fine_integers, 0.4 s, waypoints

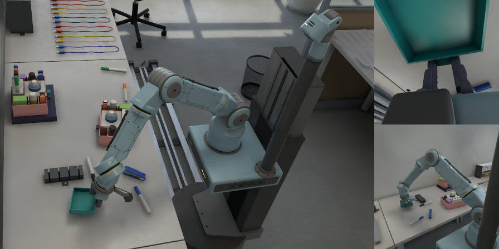R 617 225 51, 15 -3 -99, -25 -97 -1, 21. Base. Camera 774 1123 1313, -32 -67 -67, -94 28 16
61747,22457,5130,30961,-4005,2424,2102,0,0,0

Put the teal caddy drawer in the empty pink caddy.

67227,15790,8133,28758,-11945,1824,0,-1,-45,0
